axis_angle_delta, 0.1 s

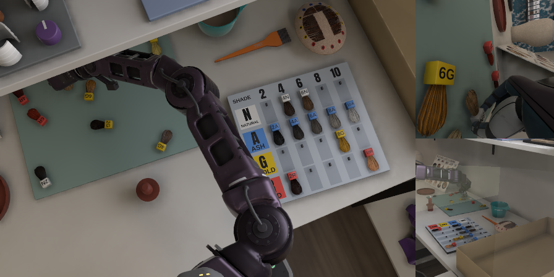R 697 -161 22, 59 -13 -80, 23 97 0, 7, tips 13 25 104, 13 54 105, 6 36 61, -9 34 54, -18 33 49. Base. Camera 128 -84 1130, 15 -17 -97, -75 -66 0

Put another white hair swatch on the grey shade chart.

position: 0.0 0.0 0.6; gripper: 0.0; thumb: 0.1 1.1 -0.4; index: 0.2 -1.2 -0.4; middle: 0.0 0.0 -0.3; ring: 0.0 0.0 -0.2; little: 0.1 0.0 -0.1
base: 0.0 0.0 0.0
